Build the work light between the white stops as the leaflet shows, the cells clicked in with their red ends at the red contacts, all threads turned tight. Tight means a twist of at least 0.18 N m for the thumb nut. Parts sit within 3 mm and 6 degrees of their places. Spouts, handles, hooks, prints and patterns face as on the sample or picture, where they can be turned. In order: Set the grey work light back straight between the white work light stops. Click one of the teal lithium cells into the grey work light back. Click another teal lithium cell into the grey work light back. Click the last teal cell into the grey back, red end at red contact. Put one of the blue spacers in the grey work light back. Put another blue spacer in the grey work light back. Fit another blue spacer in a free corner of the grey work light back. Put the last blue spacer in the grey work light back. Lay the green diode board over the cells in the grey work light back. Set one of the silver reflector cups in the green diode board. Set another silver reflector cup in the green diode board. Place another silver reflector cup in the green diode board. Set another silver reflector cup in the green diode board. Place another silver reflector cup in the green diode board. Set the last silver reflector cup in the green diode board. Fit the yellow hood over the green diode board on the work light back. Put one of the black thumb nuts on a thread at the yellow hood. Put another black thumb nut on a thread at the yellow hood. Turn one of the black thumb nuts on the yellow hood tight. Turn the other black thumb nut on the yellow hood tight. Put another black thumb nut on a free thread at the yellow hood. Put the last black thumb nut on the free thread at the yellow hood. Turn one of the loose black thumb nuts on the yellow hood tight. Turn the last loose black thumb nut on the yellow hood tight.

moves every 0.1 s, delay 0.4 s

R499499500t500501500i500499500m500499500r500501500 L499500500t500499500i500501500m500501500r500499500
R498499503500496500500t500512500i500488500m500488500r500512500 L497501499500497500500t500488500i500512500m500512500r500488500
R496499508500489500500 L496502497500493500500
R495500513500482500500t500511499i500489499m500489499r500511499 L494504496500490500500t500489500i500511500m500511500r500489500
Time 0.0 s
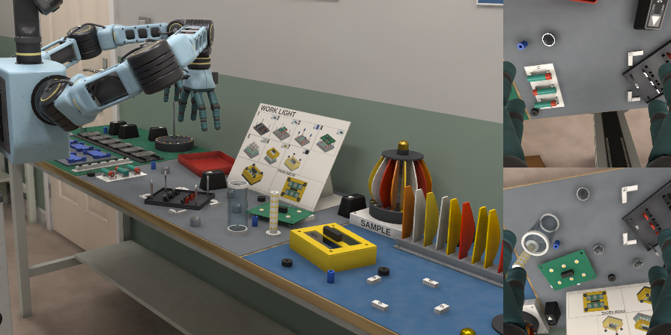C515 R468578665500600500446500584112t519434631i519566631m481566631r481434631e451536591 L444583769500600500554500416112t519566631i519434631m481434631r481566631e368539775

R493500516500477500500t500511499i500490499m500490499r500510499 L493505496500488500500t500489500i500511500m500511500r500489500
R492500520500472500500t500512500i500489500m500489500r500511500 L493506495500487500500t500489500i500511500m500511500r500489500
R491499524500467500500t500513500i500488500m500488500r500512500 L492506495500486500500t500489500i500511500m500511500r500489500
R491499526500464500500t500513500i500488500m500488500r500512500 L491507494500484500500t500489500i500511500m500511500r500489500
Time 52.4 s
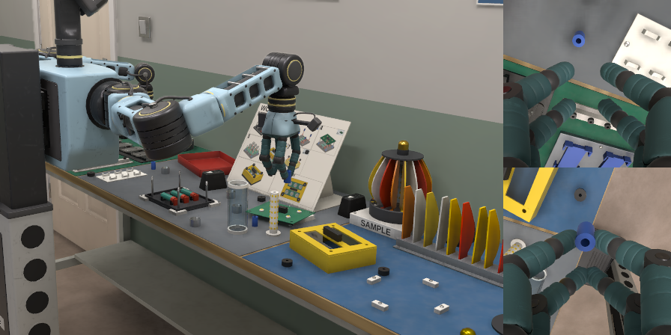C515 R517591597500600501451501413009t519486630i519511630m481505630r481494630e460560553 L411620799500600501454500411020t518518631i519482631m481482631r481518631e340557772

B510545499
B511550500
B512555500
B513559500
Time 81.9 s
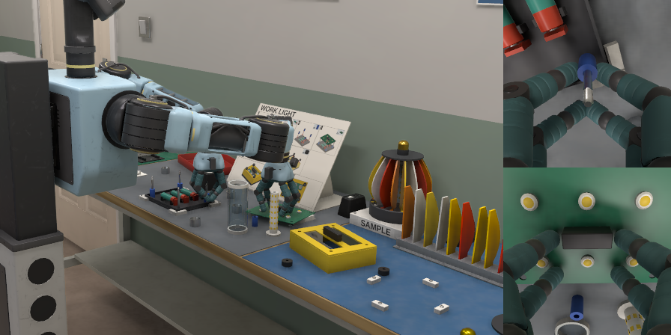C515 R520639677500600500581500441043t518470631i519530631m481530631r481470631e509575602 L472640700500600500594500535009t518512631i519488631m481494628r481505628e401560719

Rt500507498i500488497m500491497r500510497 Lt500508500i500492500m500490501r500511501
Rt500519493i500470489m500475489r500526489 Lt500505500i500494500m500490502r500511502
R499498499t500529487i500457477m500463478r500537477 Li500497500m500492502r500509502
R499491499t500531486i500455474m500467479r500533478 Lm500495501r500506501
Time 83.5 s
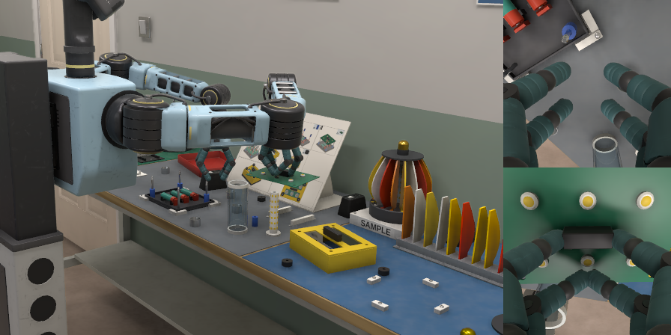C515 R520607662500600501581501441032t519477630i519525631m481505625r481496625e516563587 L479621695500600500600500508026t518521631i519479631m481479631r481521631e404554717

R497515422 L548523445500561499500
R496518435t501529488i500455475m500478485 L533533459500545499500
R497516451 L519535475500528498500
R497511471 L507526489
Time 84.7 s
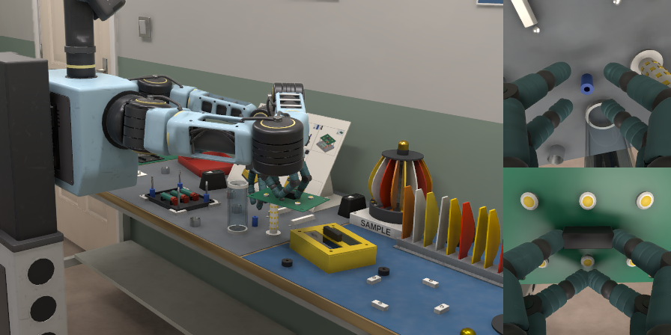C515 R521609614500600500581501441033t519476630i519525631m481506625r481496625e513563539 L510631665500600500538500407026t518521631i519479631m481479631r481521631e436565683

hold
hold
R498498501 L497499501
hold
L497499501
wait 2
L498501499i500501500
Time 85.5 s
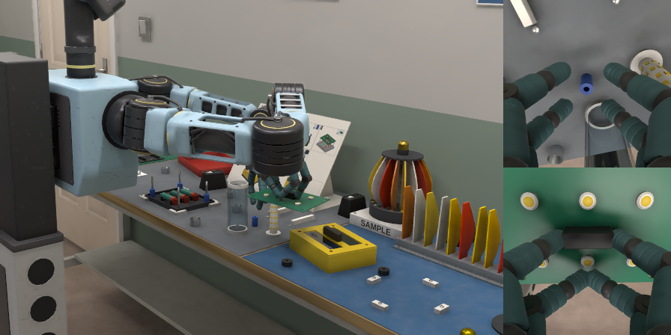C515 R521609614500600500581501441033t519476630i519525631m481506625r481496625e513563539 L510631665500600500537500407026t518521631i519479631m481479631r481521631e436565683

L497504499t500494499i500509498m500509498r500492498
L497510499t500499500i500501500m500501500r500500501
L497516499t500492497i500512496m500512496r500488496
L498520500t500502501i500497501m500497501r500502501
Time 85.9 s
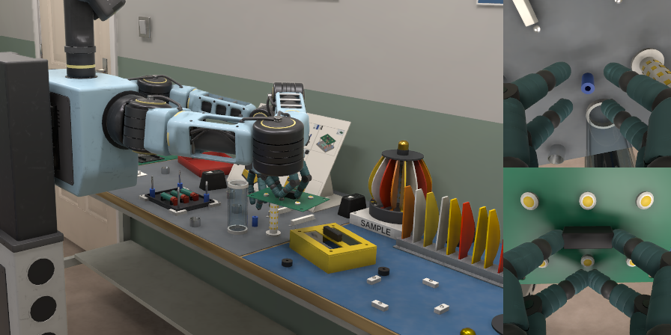C515 R521608614500600500581501441033t519476630i519525631m481506625r481496625e513563539 L510631665500600500538500407026t518521631i519479631m481479631r481521631e436565683

L499521500t500502501
L499518500m500494502
L498513500
L498508500
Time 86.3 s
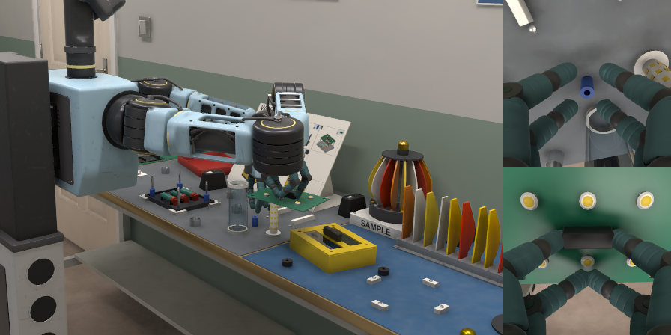C515 R521608614500600500581501441033t519476630i519525631m481506625r481496625e513563539 L509635664500600500538500407013t518516630i519486629m481486629r481514629e436566683

hold
hold
Rt500528489i500456475r500522485
hold
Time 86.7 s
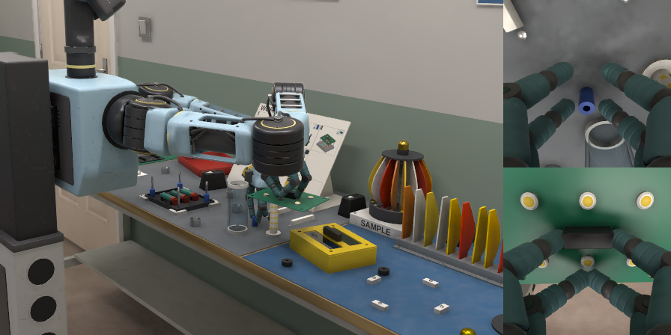C515 R521609614500600500581501441033t519476630i519525631m481506625r481496625e513563539 L509641664500600500537500407022t518519631i519481631m481481631r481519631e436570682

hold
Lt500495500i500505500m500505500r500495500
Rt499527489i500457476m500479487r500521486
Lt500495500i500505500
Rm500480487 Lt500495500i500505500m500505500r500495500
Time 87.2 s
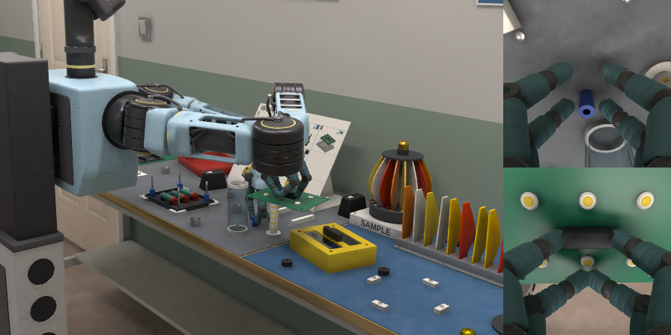C515 R521609614500600500581501441033t519476630i519525631m481505625r481496625e513563539 L509641664500600500538500407022t518519631i519481631m481481631r481519631e436570681

Ri500458477r500520487 Lt500495500i500505500m500505500r500495500
Lt500498499i500503499m500503499r500497499
Lt500495497i500509496m500511495r500490495
Lt500491495i500516492m500519491r500481491
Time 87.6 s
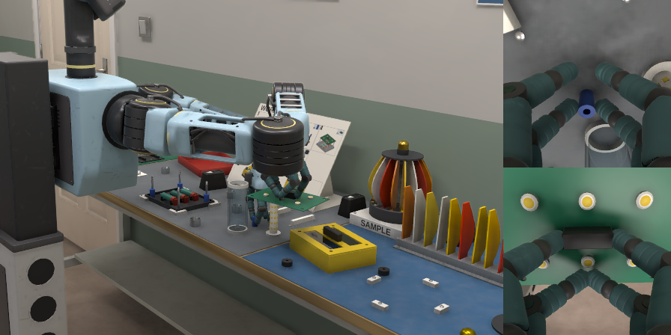C515 R521609614500600500581501441033t518476630i519525631m481506626r481496625e513563539 L509641664500600500538500407012t518514631i519486631m481485631r481515631e436570681

Rt501526490 Lt500488494i500519489m500523488r500477488
Lt500493497i500511494m500519491r500481491
Lt501500500i500501499m500509496r500491496
L498498500t500505502i500494502m500503499r500497499
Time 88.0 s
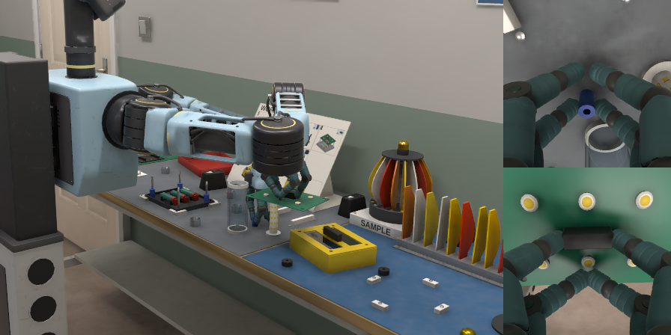C515 R521609614500600500581501441033t518476630i519525631m481506626r481496625e513563539 L509641664500600500538500407000t518508629i519493629m481487631r481513631e436570681

L498491500m500503499
L498482500t500503501
L498467501t500496498i500506497m500512495r500488495
L498453501t500489495i500516492m500520490r500480490
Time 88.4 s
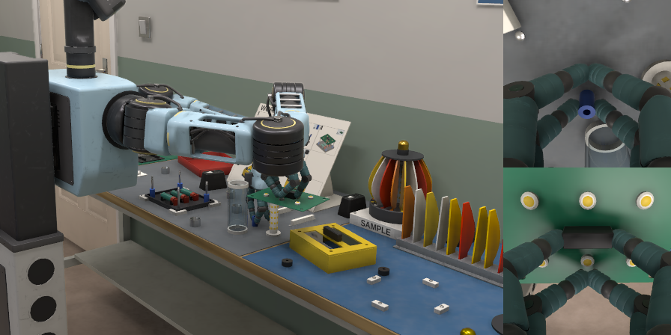C515 R521609614500600500581501441033t519476630i519525631m481506626r481496625e513563539 L509641664500600500538500407000t519507629i519494628m481487631r481513631e436570681

L497437501t500488494i500518490m500523488r500477488
L495428501500502500500t500494497i500510495m500519491r500482491
L485426506500507500500t500501500i500499500m500509497r500491497
L471433512500513500500t500505502i500493502m500503499r500497499e481463530
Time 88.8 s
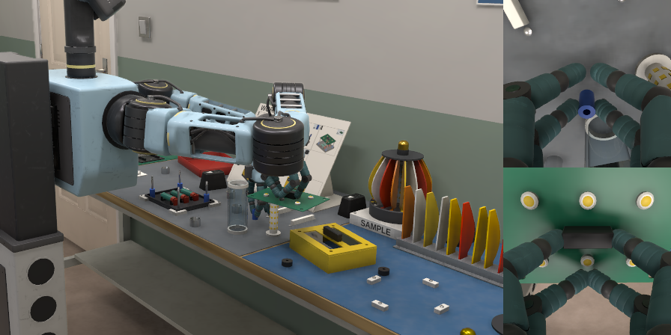C515 R521609614500600500581501441033t519476630i519525631m481506626r481496625e513563539 L509635664500600500538500407000t519508629i519493628m481487631r481513630e436568683

L453451520500522500500m500503499r500497499e467469547
L439471527500529501500t500501500i500499500m500507497r500493497
L430487531500533501500t500493497i500510496m500516493r500484493
L426497532500535501500t500488494i500518491m500523489r500477489
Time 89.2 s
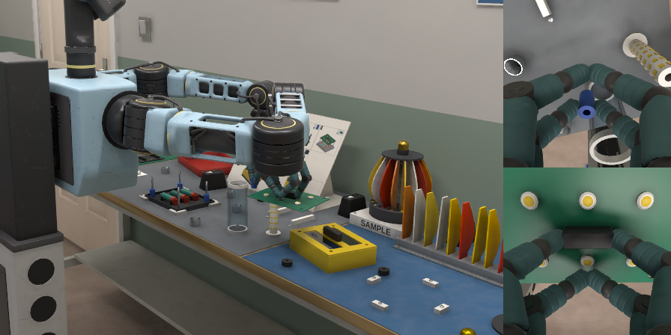C515 R521609614500600500581501441033t519476630i519525631m481506626r481496625e513563539 L507612665501600500534500406000t519508628i519495627m481487630r481513630e434557687

L426508532500535501500
L428520530500535502500t500494498i500509496m500518492r500482492
L433534528500532502500t500501501i500499501m500509497r500491497
L441544524500528502500t500505502i500493503m500503499r500497499
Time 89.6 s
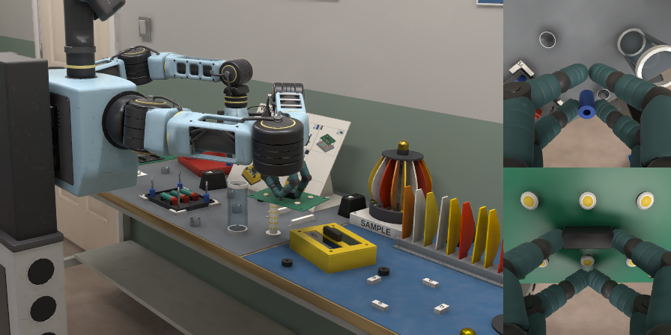C515 R521608614500600500581501441033t519476630i519525631m481506626r481496625e513563539 L489602673502600501503500400000t519507628i519495627m481487630r481513630e421548703

L453544519500521501500m500503499r500497499
L465537513499516501500t500501500i500499500m500507497r500493497
L479524507t500493497i500510495m500516493r500484493
L489512503t500488494i500518490m500523488r500477488
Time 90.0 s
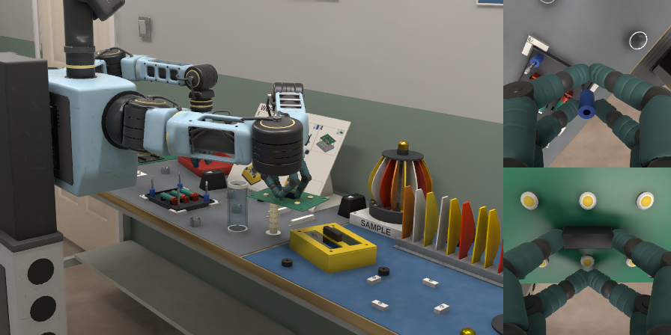C515 R521608614500600501581501441033t519476630i519525631m481506626r481496625e513563539 L466609683502600501466501406000t519508629i519495628m481487631r481513631e400551718

Li500515492m500522489r500478489
L498501500t500495498i500509496m500518492r500482492
Lt500501501i500499501m500509497r500491497
Lt500505502i500493503m500503499r500497499
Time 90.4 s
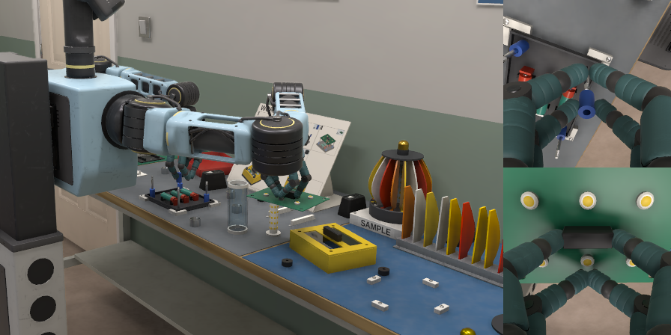C515 R521608614500600500581501441033t519476630i519525631m481506626r481496625e513563539 L456620687501600500451500413000t519508628i519495627m481487630r481513630e388557723

Lt500505502m500503499r500497499
Lt500501500i500499500m500507497r500493497
L500500500t500493497i500510495m500516493r500484493
Lt500487494i500518490m500523488r500477488
Li500515492m500522489r500478489
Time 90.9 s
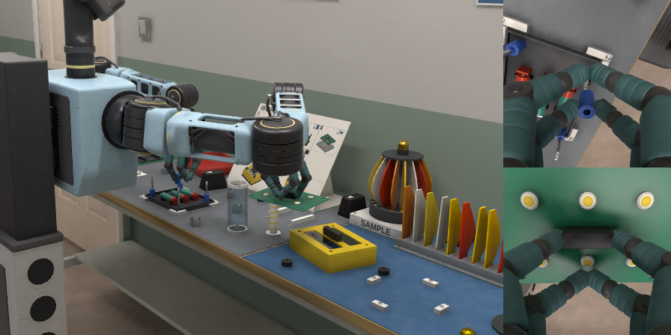C515 R521608614500600500581501441033t519476630i519525631m481506626r481496625e513563539 L455621687501600500450500413000t519509629i519494628m481487631r481513631e388558723

Lt500495498i500509496m500518492r500482492
Lt500501501i500499501m500509497r500491497
Lt500506502i500493503m500503499r500497499
Lm500503499r500497499
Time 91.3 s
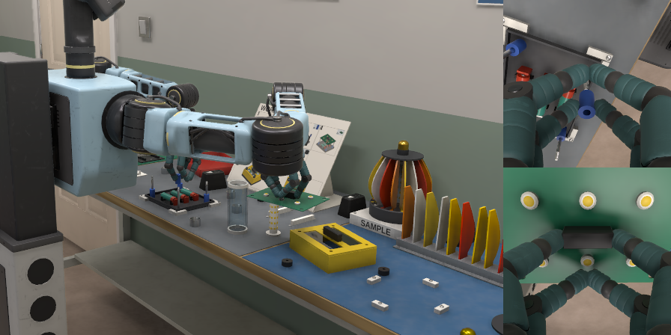C515 R521608614500600500581501441033t519476630i519525631m481506626r481496625e513563539 L455621687500600500450500413000t519507628i519496627m481487630r481513630e388558723

Lt500501500i500499500m500508497r500492497
Lt500492497i500511495m500517493r500483493
Lt500487494i500518490m500523488r500477488
Li500515492m500522489r500478489
Lt500495498i500508496m500517492r500483492
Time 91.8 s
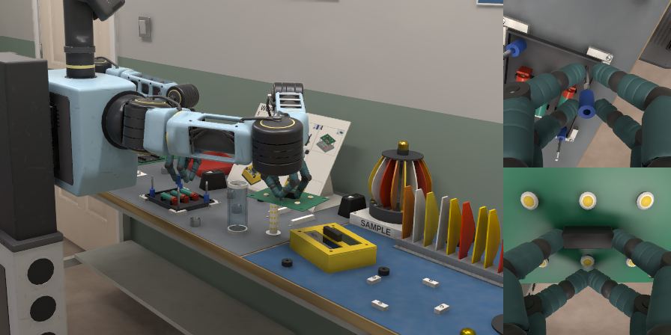C515 R521608614500600500581501441033t519476630i519525631m481506626r481496625e513563539 L455621687501600500450500413005t519512630i519490629m481486631r481514631e388558723

Lt500502501i500498501m500508497r500492497
Lt500505502i500493503m500503499r500497499
Lt500505502m500503499r500497499
Lt500500501i500499500m500508497r500492497
L499501500t500492497i500511495m500517493r500483493
L499503500501500501500t500487494i500518491m500523489r500477489
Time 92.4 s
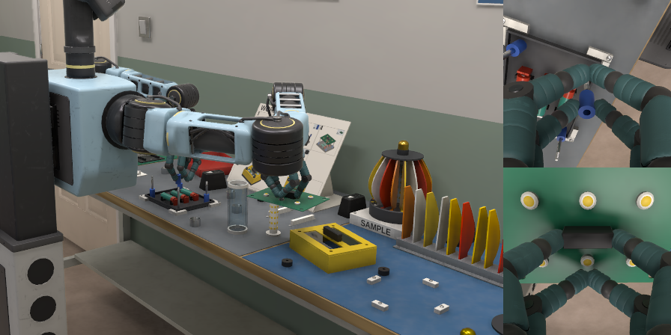C515 R521608614500600500581501441033t519476630i519525631m481506626r481496625e513563539 L455621687501600500450500413000t519508628i519495627m481487630r481513630e388558723

L499505500i500515492
L499506500t500498499i500504498m500514494r500486494
L499508500t500505502i500494503m500504499r500496499
L499510500t500505502i500493503m500503499r500497499
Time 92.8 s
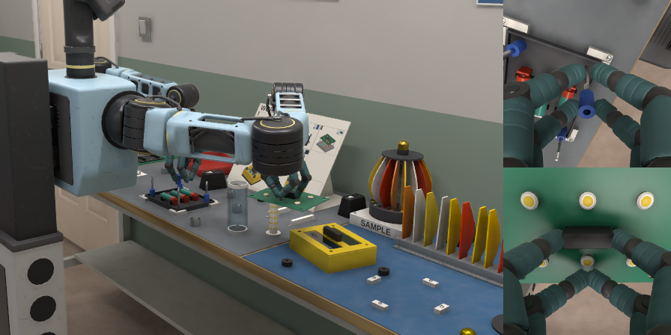C515 R521608614500600500581501441033t519476630i519525631m481506626r481496625e513563539 L455621687501600500450500413000t519509629i519493628m481487630r481513631e388558723

L498515500i500494502
L498523500t500496498i500505497m500512495r500488495
L499528500t500489495i500515492m500520490r500480490e504509499
L499530500t500488494i500518490m500523488r500477488
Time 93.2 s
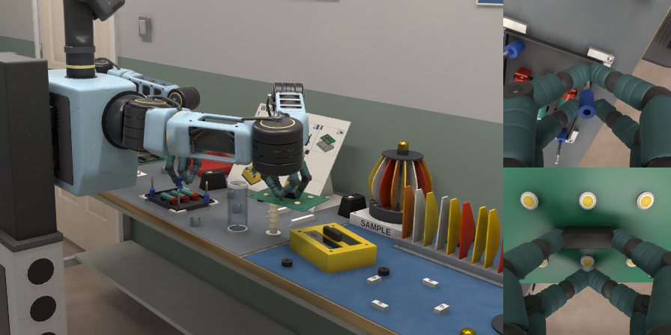C515 R521608614500600500581501441033t519476630i519525631m481506626r481496625e513563539 L456623687500600500450500413000t519508629i519495627m481487631r481513631e389559723

L498527500t500492496i500513493m500522489
L498522500t500498499i500504498m500513494r500486494
L499516500t500505502i500494503m500503499r500496499
L499511500t500506502i500493503r500497499
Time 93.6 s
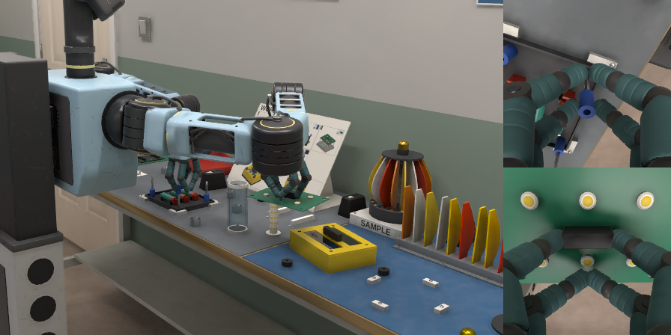C515 R521608614500600500581501441033t519476630i519525631m481506626r481496625e513563539 L456630687499600500450500413000t519507628i519495627m481487630r481513631e389561723

L499507500t500504502m500503499
Lt500496499i500505498m500512496r500488495
Lt500489495i500515492m500520490r500480490
Lt500488494i500518491m500522489r500477488
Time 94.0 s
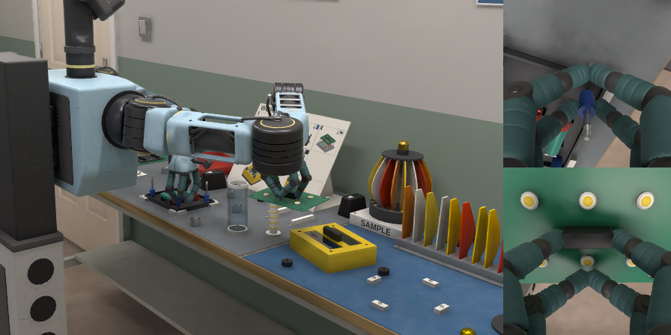C515 R521608614500600500581501441033t519476630i519525631m481506626r481496625e513563539 L455638687499600500450500413000t519508628i519494627m481487630r481513631e390564723

Li500513493r500478489
Lt500498499i500504498m500513494r500486494
Rt499525491m500481488 Lt500505502i500494503m500503499r500496499
Lt500506502i500493503m500502499r500497499
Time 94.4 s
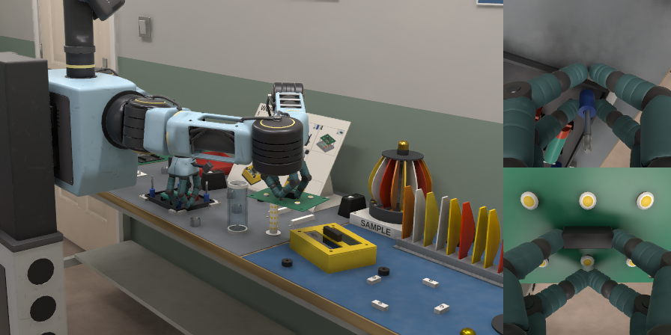C515 R521608614500600500581501441033t519476630i519525631m481506626r481496625e513563539 L456640687499600500450500413000t519507628i519495627m481487630r481513630e391565722

Lt500504502m500503499
Lt500496498i500506497m500513495r500487495
Ri501459477r500519488 Lt500488495i500516492m500521490r500479490
Lt500488495i500517491m500523489r500477489
Ri500460478m500482489 Li500512493m500522489
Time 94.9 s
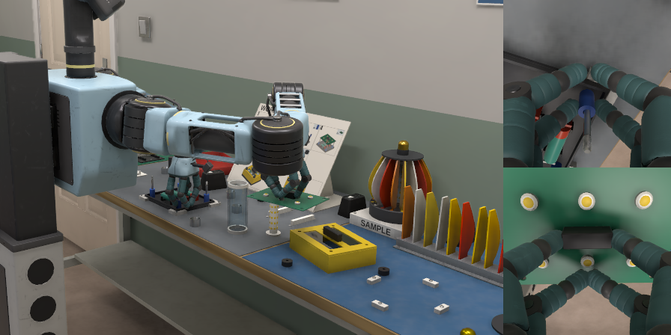C515 R521608614500600500581501441033t518476631i519525631m481506626r481496625e513563539 L456640687499600500450500413005t519512629i519491629m481486630r481514631e391565722

Rr500518489 Lt500499500i500503499m500512495r500487495
Rt500525491 Lt500506502i500493503m500502499r500497499
hold
Lm500503499
Lt500495498i500506497m500513495r500487494
Lt500488495i500516491m500521490r500479489
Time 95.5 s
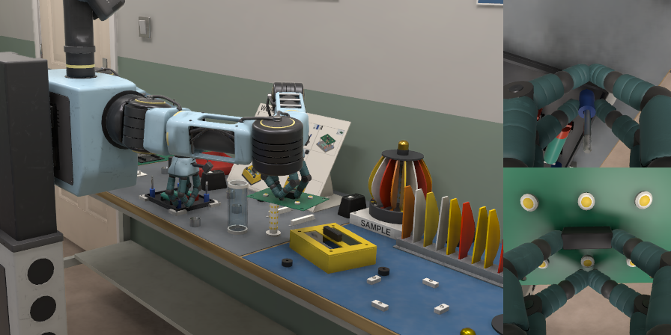C515 R521608614500600500581501441033t518476631i519525631m481506626r481496625e513563539 L456640687499600500450500413000t519507628i519495627m481487630r481513631e391565722

Lt500488495i500517491m500523489r500478489
Lm500522489r500478489
Lt500499500i500503499m500513495r500488495
Lt500506502i500493503m500503499r500498499
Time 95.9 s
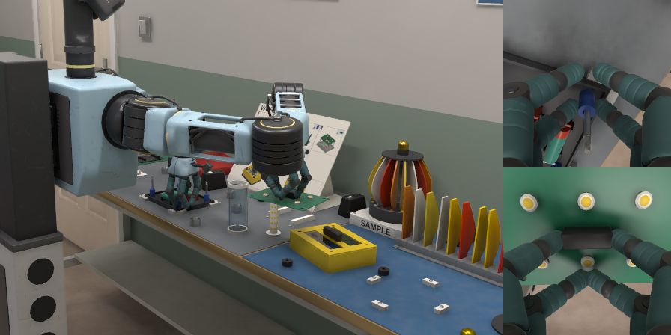C515 R521608614500600500581501441033t518476631i519525631m481506626r481495625e513563539 L456640687499600500450500413004t519511629i519491629m481486630r481513631e391565722

Lr500497499
Lm500503499
Lt500495498i500506497m500512495r500487495
Lt500488495i500516492m500521490r500479490
Lt500488495i500517491m500522489r500477489
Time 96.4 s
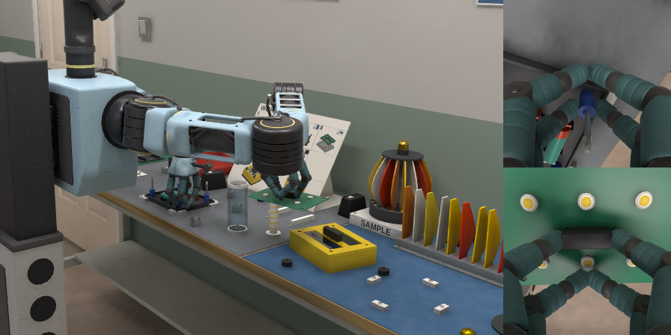C515 R521608614500600500581501441033t518476631i519525631m481506626r481495625e513563539 L456640687499600500450500413001t519510629i519493628m481487631r481514631e391565722

Lm500522489r500478489
Lt500498499i500505498m500514494r500485494
Lt500505502i500495502m500505498r500495498
Lt500506502i500493503m500503499r500497499
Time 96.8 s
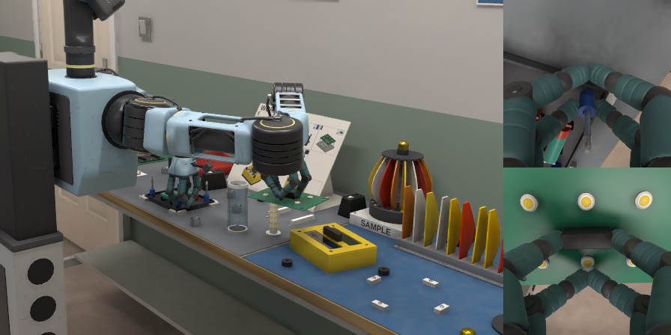C515 R521608614500600500581501441033t518476631i519525631m481506626r481495625e513563539 L456640687499600500450500413000t519507628i519495627m481487630r481512630e391565722

Lm500503499
Lt500497499i500503499m500511496r500489496
Lt500490496i500514493m500519491r500481491
Lt500487494i500518490m500523488r500477488
Ri499460478 Lt500491496i500513493m500522489r500478489
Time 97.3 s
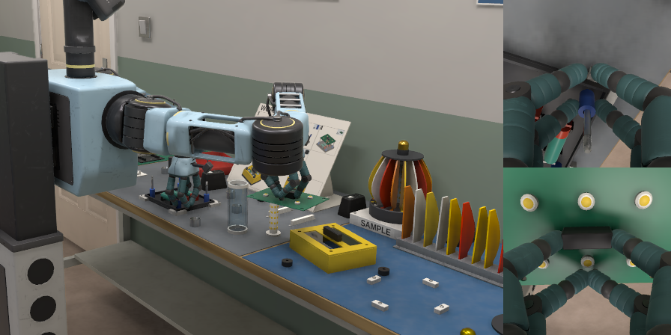C515 R521608614500600500581501441033t518476631i519525631m481506626r481495625e513563539 L456640687499600500450500413004t519511629i519491629m481486631r481514631e391565722

Ri499460478 Lt500497499i500505498m500514494r500485494
Ri499460478 Lt500504502i500495502m500504498r500495498
Ri499460478 Lt500506502i500493503m500503499r500497499
Ri499460478 Li500494502m500503499
Ri498460478 Lt500497499i500504499m500511496r500489496
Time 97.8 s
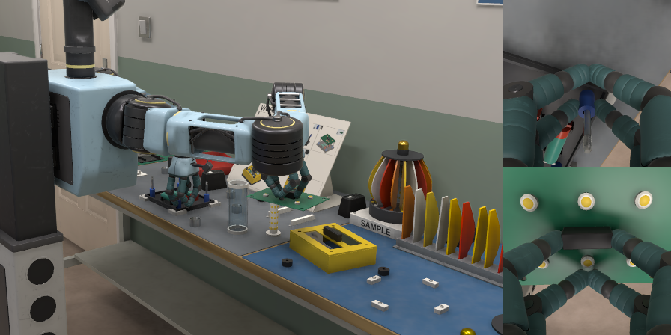C515 R521608614500600500581501441033t518476631i519525631m481506626r481495625e513563539 L456640687499600500450500413000t519507628i519496627m481487630r481512630e391565722

Rt501524491i498460478 Lt500489496i500514493m500519491r500481491
Ri498460478 Lt500487495i500518491m500523489r500477489
Rt501525491i498460478 Lt500491496i500513493m500522489r500478489
Rt500525491i498460478 Lt500498499i500505498m500514494r500485494
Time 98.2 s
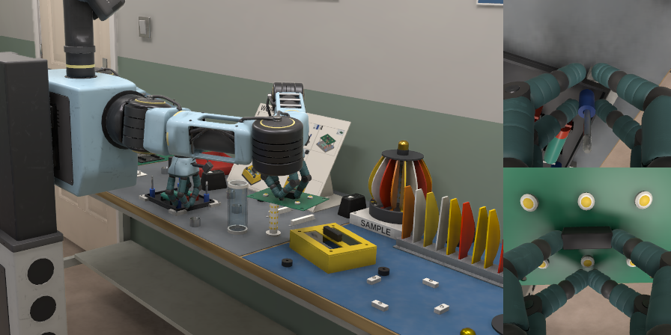C515 R521608614500600500581501441033t518476631i519525631m481506626r481495625e513563539 L456640687499600500450500413006t519512630i519490629m481486631r481514631e391565722

Ri498460478 Lt500504501i500495501m500505498r500495498
Ri498460478 Lt500506502i500493502m500503499r500497499
Ri498460478 Li500494502m500503499
Ri498460478 Lt500497499i500504499m500511496r500489496
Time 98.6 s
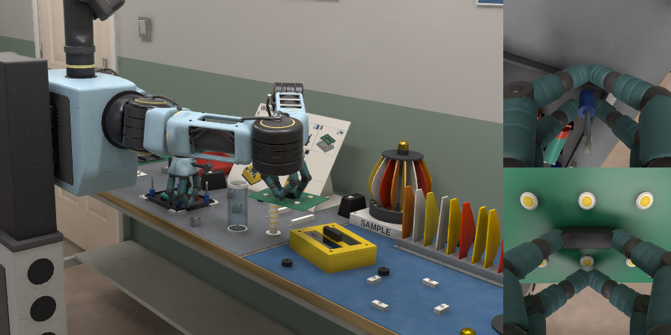C515 R521608614500600500581501441033t519476631i519525631m481506626r481495625e513563539 L456640687499600500450500413000t519507628i519495627m481487630r481512630e391565722

R496496503500501500500i498460478 Li500507497m500512495r500488495
R489487513500504500500i498460478 Lt500508502i500494502m500498500r500502500
R481476527500507499500i498460478 Lt500529504i500470505m500477502r500523502
R472464542500512499500i498460478 Lt500538502i500459504m500466501r500534501
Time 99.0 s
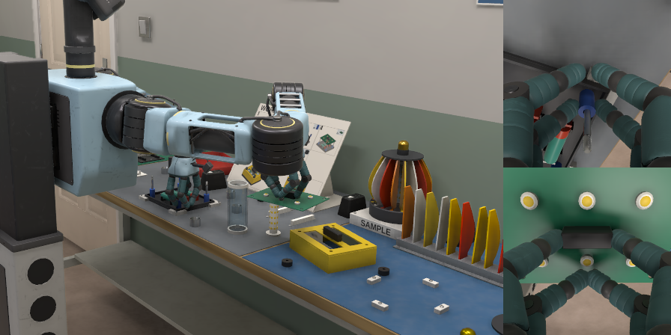C515 R521608614500600500581501441033t519476631i519525631m481506626r481495625e513563539 L456640687499600500450500413006t519512630i519490629m481486631r481514631e391565722

R466458550500514500500i498460478e517485557 Li500466501m500470500r500530500e501500500
R467460547500513500500i498460478 Li500481498
R473468537500510500500i498460478
R483480522500506500500i498460478 Li500497499
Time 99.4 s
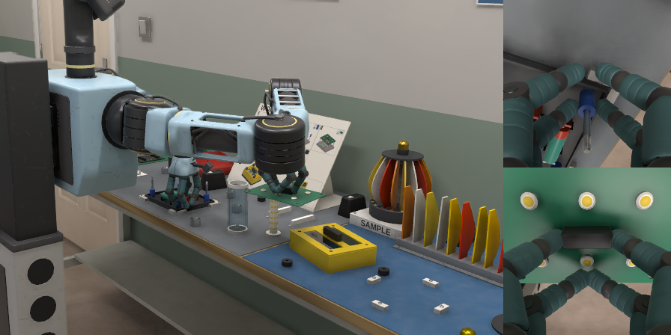C515 R519605618500600500579500438033t519476631i519525631m481506626r481495625e514563542 L456640687499600500450500413019t519520632i519485630m481482631r481518631e391565722

Ri498460478 L499497499i500499500
Ri498460478 L499490499
Ri498460478 L500480499500498500500
Ri498460478 L501466499500492500500
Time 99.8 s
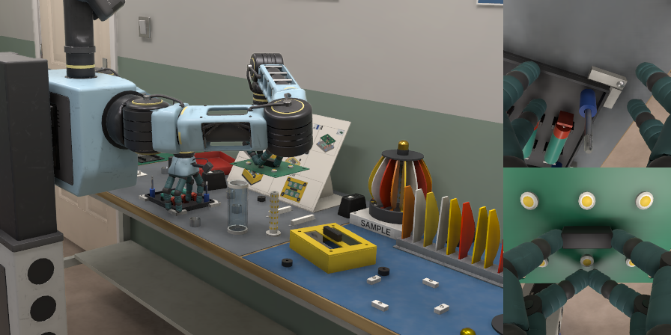C515 R508593633500600500569500428033t519476631i519525631m481506626r481495625e519558560 L455640687499600500450500413079t519548631i519453631m481453631r481547632e391565722

Ri498460478 L503452499500482500500
Ri498460478 L507438498500470500500
Ri498460478 L510430497500459500500
Ri498460478 L513430496500449500500e509468494
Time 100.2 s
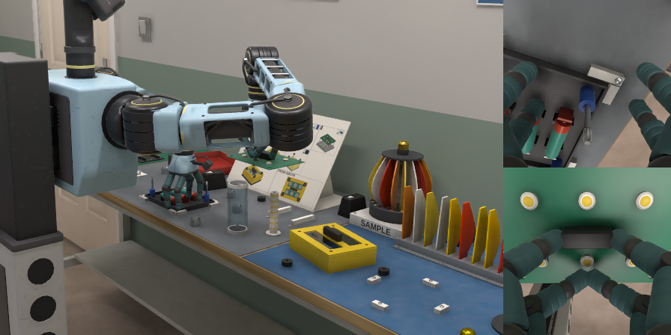C515 R507591635500600500567500426033t519476631i519525631m481506626r481495625e519557563 L456637687500600500450500413080t519548631i519452631m481452631r481548631e390564723

Ri498460478 L514437496500442500500
Ri498460478 L515453496500437500500
Ri498460478 L516469496500436500500
Ri498460478 L516484497500435500500
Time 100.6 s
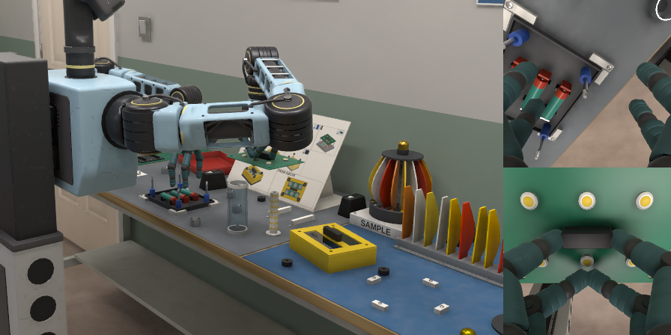C515 R507591635500600500567500426033t519476631i519525631m481506626r481495625e519557563 L458619687500600500477500403080t519548631i519452631m481452631r481548631e390557723

Ri498460478 L516493497500435500500
Ri498460478 L516498497500435499500e514491492
Ri498460478 L516499497500435499500
Ri498460478 L516499497500435499500
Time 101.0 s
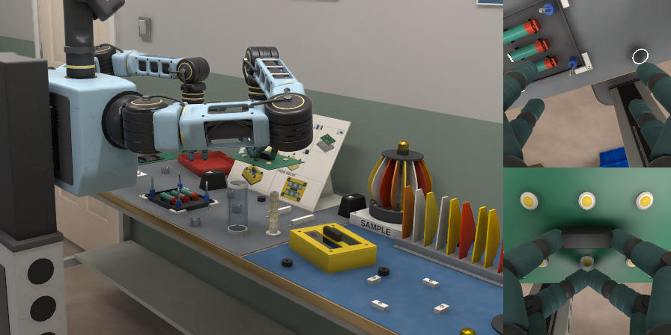C515 R507591635500600500567500426033t519476631i519525631m481506626r481495625e519557563 L463602686500600500543500410080t519548631i519452631m481452631r481548631e394548720

Ri498460478 L516499497500435499500
Ri498460478 L516499497500436500500
Ri498460478 L515500497500440500500
Ri498460478 L512500497500450500500
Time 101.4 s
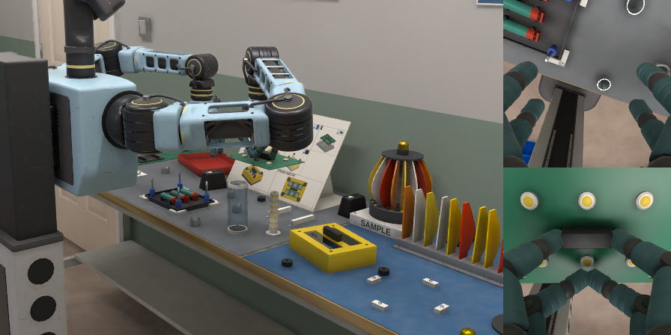C515 R507591635500600500567500426033t519476631i519525631m481506626r481495625e519557563 L468601685500600500593500462080t519548631i519452631m481452631r481548631e399546718

Ri498460478 L509500497500462499500
Ri498460478 L505499498500478499500
Ri498460478
Ri498460478 L499499500500496500500
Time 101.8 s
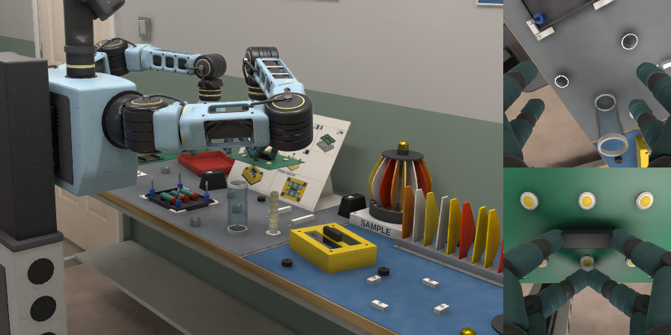C515 R507591635500600500567500426033t519476631i519525631m481506626r481495625e519557563 L474601685500600500594500533080t519548631i519452631m481452631r481548631e404544715

Ri498460478
Ri498460478
Ri499460478
Rt500524492i499460478 B500504500
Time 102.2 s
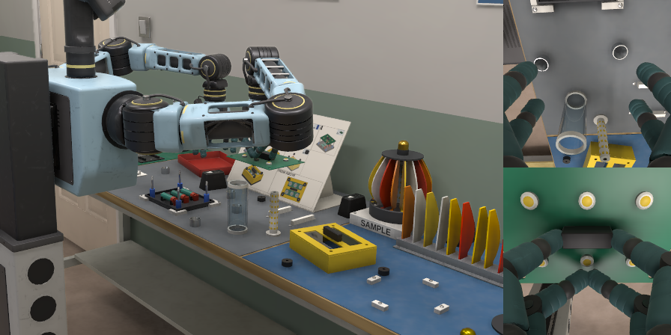C515 R507591635500600500567500426033t519476631i519525631m481506626r481495625e519557563 L477601684500600500579500562080t519548631i519452631m481452631r481548631e406543713

Ri499460478 B500512500
Ri499460478 B500522499
Ri499461478m500483489 B500532498
Ri499462479m500483490r500517489 B499542498
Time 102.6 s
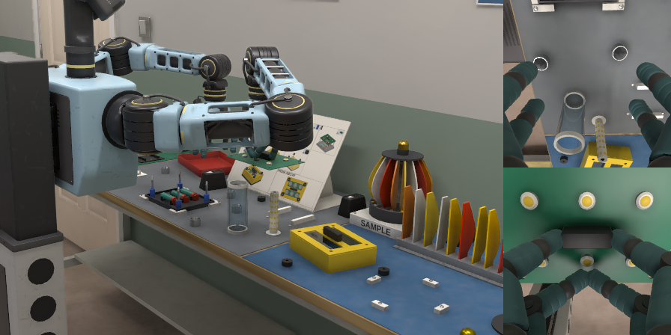C515 R507591635500600500567500426033t519476631i519525631m481506626r481495625e519557563 L477601684500600500578500563080t519548631i519452631m481452631r481548631e406543713

Ri499462480r500517490 B499550498
Ri499462480 B499556498
Ri499462480m500484490 B500561498
Ri499463480 B500565498
